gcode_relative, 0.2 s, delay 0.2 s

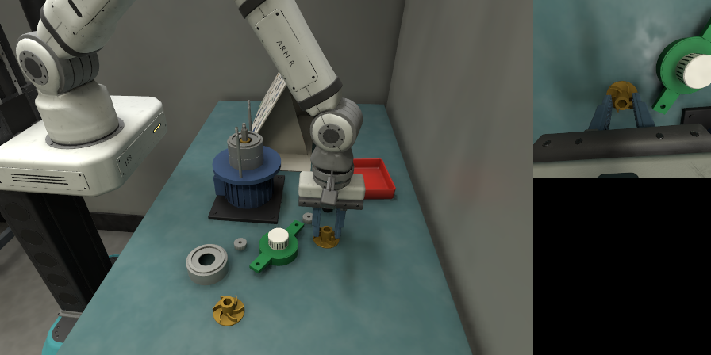R 610 -134 26, 0 0 -100, -100 -2 0, 30. Base. Camera 581 -628 491, -14 81 -57, 99 15 -3

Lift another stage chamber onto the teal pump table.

G91 G1 X-0.7 Y0.6 Z28.2
